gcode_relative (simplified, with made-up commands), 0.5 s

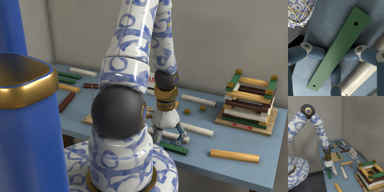R 392 108 800, 0 0 -100, 99 16 0, 32, tips 0 -27 133, 17 11 133, -22 12 133. Base. Camera -377 -403 1463, 70 55 -46, 61 -79 0

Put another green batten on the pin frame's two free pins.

G91 G1 X0.1 Y0.3 Z16.8 A0.0 B0.0 C0.0 S12.2
M100 (thumb) 0.0 7.1 -2.1
M100 (index) -1.5 -2.1 -3.5
M100 (middle) 7.3 -3.7 -2.6
